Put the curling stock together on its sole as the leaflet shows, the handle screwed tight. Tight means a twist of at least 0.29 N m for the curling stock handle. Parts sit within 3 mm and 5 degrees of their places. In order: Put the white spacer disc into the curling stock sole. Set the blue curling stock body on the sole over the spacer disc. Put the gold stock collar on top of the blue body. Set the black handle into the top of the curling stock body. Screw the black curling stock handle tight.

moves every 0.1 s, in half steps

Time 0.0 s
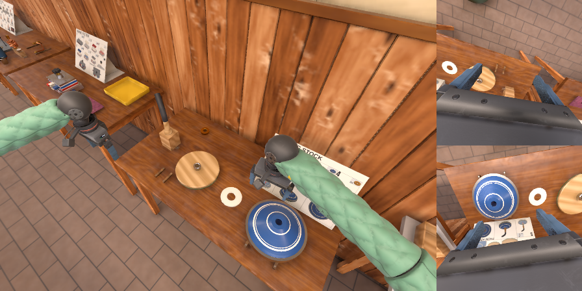C549 R544669342500600500414500552110e614629236 L395657375500600500414500552110e288627312

R500498496 L500496496
B501501500
B504502502
B508504504
B513506505
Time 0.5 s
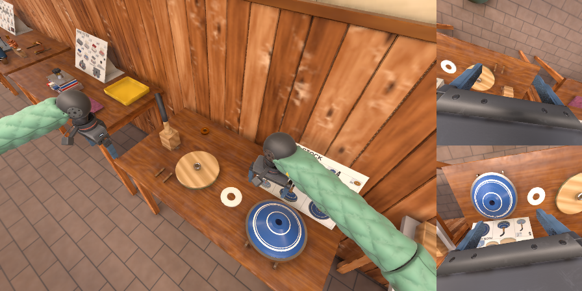C549 R544669344500600500414500551110e613629240 L394657376500600500414500551110e287627313

B517509506
R502498500 B520511508
B523512510
B527514511
B530515512
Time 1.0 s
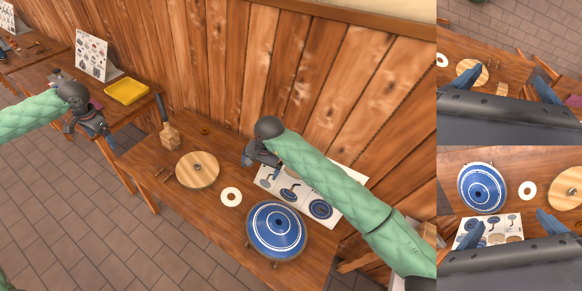C549 R539669361500600500412500548110e612629259 L388657389500600500412500548110e284627322

B531516513
B533517514
B535518514
B535519514
B535519514
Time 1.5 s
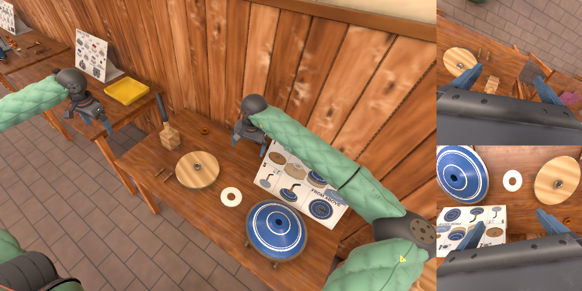C549 R531669387500600500410500544110e609629288 L378657407500600500410500544110e278627334

B534517514
B532517513
B531517513
B530515512
B528514511
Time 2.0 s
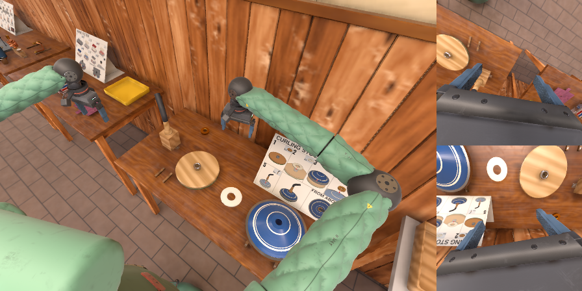C549 R521668411500600500408500539110e605628317 L368657423500600500408500539110e271627346

B524513510
B520511509
B517508507
B513507505
B509505503
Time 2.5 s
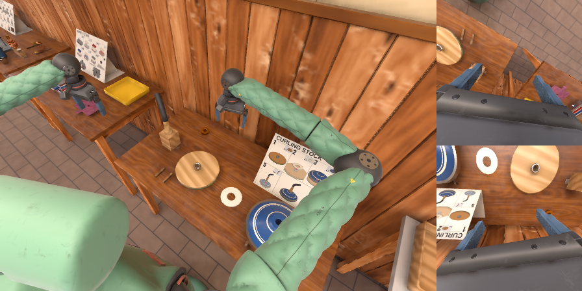C549 R515669426500600500407500536110e601628333 L361657434500600500407500536110e267627352

hold
hold
hold
hold
hold
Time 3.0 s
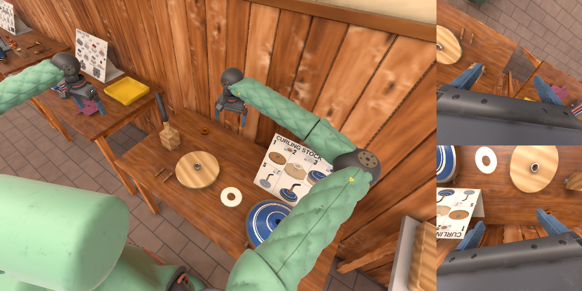C549 R514668427500600500407500536110e601628335 L361657434500600500407500536110e267627353

hold
R502518484
R504538468
R506558452
R505574442
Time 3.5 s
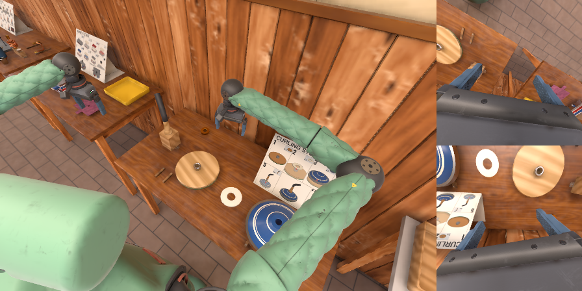C549 R515679420500600500407500536110e604633332 L361657434500600500407500536110e267627354

R505584436
R503584438
R503582440
R503586438e517542474
R503584436
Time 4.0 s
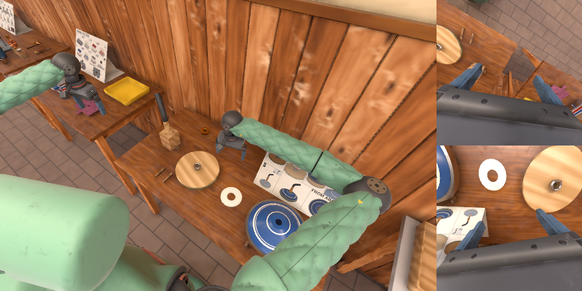C549 R515703403500600500407500536110e611645322 L361657434500600500407500536110e267627353

R503584436
R505586436
R505582438
R503584438
R503582440
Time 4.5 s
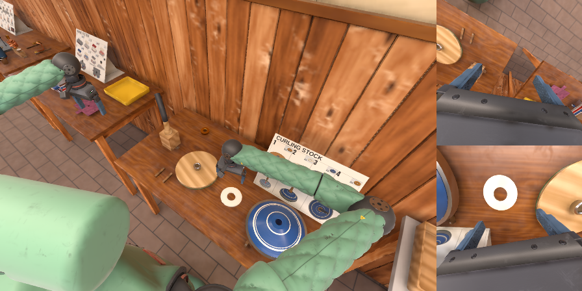C549 R515727386500600500407500536110e616657312 L361657434500600500407500536110e267627353

R503586436e509542471
R505582440e507538473
R504566450
R502546464
R500522480
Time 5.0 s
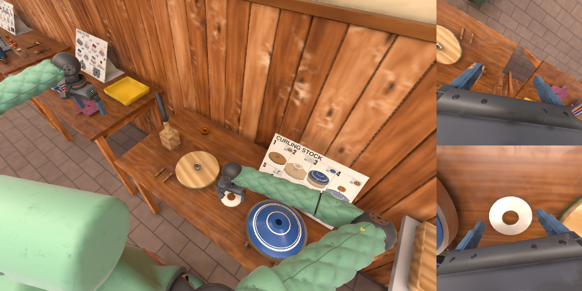C549 R516745374500600500407500536110e618666304 L361657434500600500407500536110e267627354

R501506490
hold
R502498498
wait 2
R502496498
hold
